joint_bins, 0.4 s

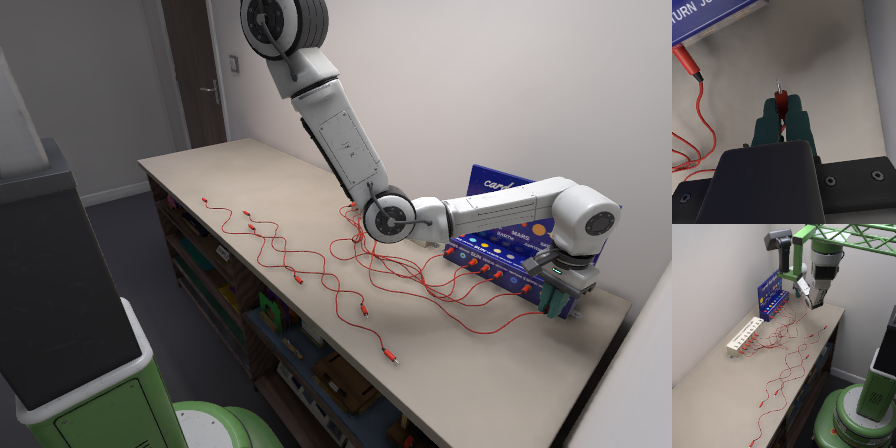R joints 66 26 -27 79 13 -100 -26, 650 -431 75, 5 -1 -100, -21 -98 0, 10. Torso joints 586. Base. Camera -31 -548 576, 57 66 -50, 76 -65 0

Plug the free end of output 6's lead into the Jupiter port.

118 142 119 96 139 148 100 0 128 128 128 128
